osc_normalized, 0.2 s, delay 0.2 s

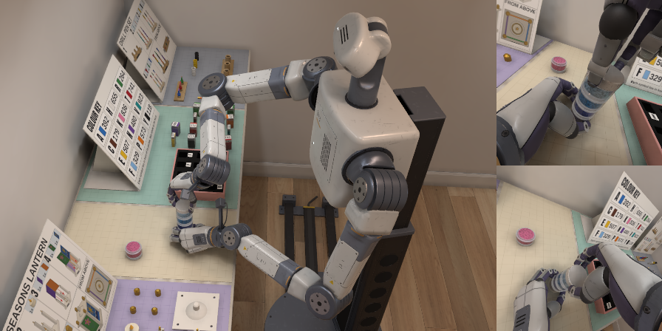R 491 -127 930, 0 0 -100, 69 -72 0, 41, tips 14 18 124, 24 74 125, 6 76 125, -10 43 56, -22 41 51. L 489 -123 824, 15 -78 -60, -98 -19 0, 43, tips 14 -17 124, 23 -75 125, 6 -75 125, -10 -43 56, -22 -42 51. Base. Camera 574 1041 2192, -17 -71 -69, -98 20 3

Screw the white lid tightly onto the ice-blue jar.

[0.000, 0.000, 0.000, 0.000, 0.000, 0.000, 0.03, -0.006, -0.080, 0.006, 0.006, 0.045, 0.005, 0.001, 0.051, 0.007, 0.000, 0.000, 0.000, 0.000, 0.000, 0.000, 0.000, 0.000, 0.000, 0.000, 0.000, 0.000, 0.41, 0.000, 0.000, 0.000, 0.000, 0.000, 0.000, 0.000, 0.000, 0.000, 0.000, 0.000, 0.000, 0.000, 0.000, 0.000, 0.000, 0.000, 0.000]
